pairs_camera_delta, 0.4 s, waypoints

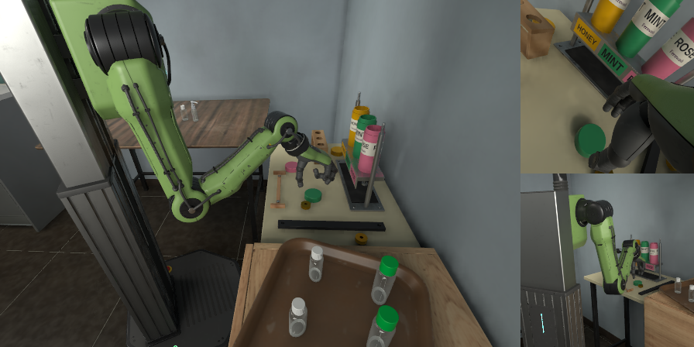R 160 22 774, 5 83 55, 98 -16 15, 65, tips 15 7 124, 24 87 126, 6 86 125, -10 40 66. Base. Camera 1292, -6 -84 -55

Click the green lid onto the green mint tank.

position x=+2 y=+25 z=+16 rotation rx=-0.1 ry=-0.4 rz=-0.2 grip=-3 thumb thumb_x=+0 thumb_y=+3 thumb_z=+0 index index_x=+0 index_y=-2 index_z=+0 middle middle_x=+0 middle_y=-2 middle_z=+0 ring ring_x=+0 ring_y=+0 ring_z=+0 | base forward=+0 left=+0 turn_left=+0.0
